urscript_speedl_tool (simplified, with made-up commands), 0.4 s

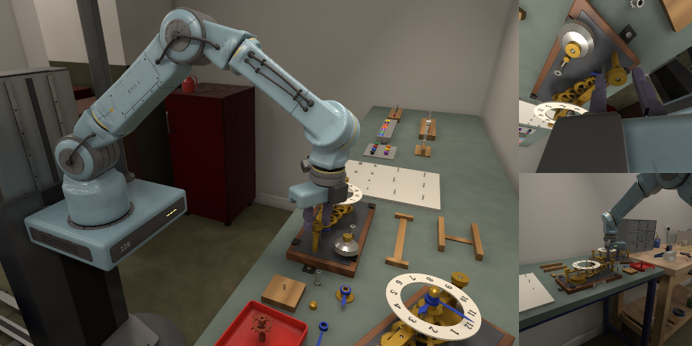R 130 365 583, 0 100 -1, -87 0 -49, 34. Base. Camera 461, 0 41 91, 100 0 0

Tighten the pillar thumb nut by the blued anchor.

speedl(in_tool([-0.032, 0.013, 0.000, 0.01, 0.01, -2.18]), a=5)
rq_move(133)
set_base([0.000, 0.000, 0.000])
